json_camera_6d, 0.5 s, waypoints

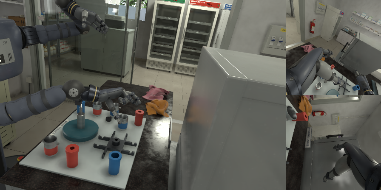R -56 65 755, 70 72 5, 57 -59 58, 96, tips 15 -12 123, 23 106 124, 6 106 125, -10 40 66, -21 39 60. L -231 -332 927, 41 83 -38, -79 12 -60, 96, tips 15 12 123, 21 -106 124, 4 -106 125, -13 -107 122, -28 -104 102. Camera 599, 13 -91 -40
{"right": {"position": [-0.056, 0.065, 0.755], "rotation": [-0.440, 0.373, 0.817, 0.566, -0.590, 0.575], "gripper": 0.096, "thumb": [0.015, -0.012, 0.123], "index": [0.023, 0.106, 0.124], "middle": [0.006, 0.106, 0.125], "ring": [-0.010, 0.040, 0.066], "little": [-0.021, 0.039, 0.060]}, "left": {"position": [-0.231, -0.332, 0.927], "rotation": [0.449, -0.548, -0.706, -0.791, 0.123, -0.599], "gripper": 0.096, "thumb": [0.015, 0.012, 0.123], "index": [0.021, -0.106, 0.124], "middle": [0.004, -0.106, 0.125], "ring": [-0.013, -0.107, 0.122], "little": [-0.028, -0.104, 0.102]}}

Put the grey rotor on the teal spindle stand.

{"right": {"position": [-0.092, 0.113, 0.822], "rotation": [-0.824, 0.131, 0.551, 0.468, -0.389, 0.793], "gripper": 0.096, "thumb": [0.015, -0.012, 0.123], "index": [0.023, 0.106, 0.124], "middle": [0.005, 0.106, 0.125], "ring": [-0.010, 0.041, 0.066], "little": [-0.020, 0.038, 0.060]}, "left": {"position": [-0.231, -0.332, 0.927], "rotation": [0.449, -0.548, -0.706, -0.792, 0.122, -0.599], "gripper": 0.096, "thumb": [0.015, 0.012, 0.123], "index": [0.021, -0.106, 0.124], "middle": [0.004, -0.106, 0.125], "ring": [-0.013, -0.107, 0.122], "little": [-0.028, -0.104, 0.102]}}
